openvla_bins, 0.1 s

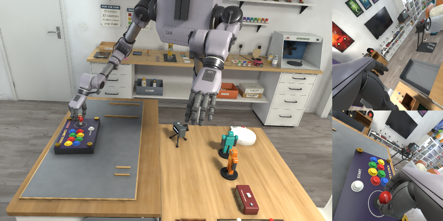R -495 44 1387, -7 87 48, -43 41 -80, 30, tips 15 24 125, 22 69 126, 5 69 126, -11 40 66, -27 38 59. L 96 2 755, -7 87 48, 40 -42 81, 96, tips 15 12 123, 26 -105 124, 5 -106 125, -16 -106 122, -40 -102 103. Base. Camera 1723, 7 -87 -48

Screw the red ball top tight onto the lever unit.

128 128 128 128 129 128 32 130 141 122 127 120 125 128 123 125 128 128 127 128 128 127 128 128 128 128 128 128 255 128 128 128 128 128 128 128 128 128 128 128 128 128 128 128 128 128 128
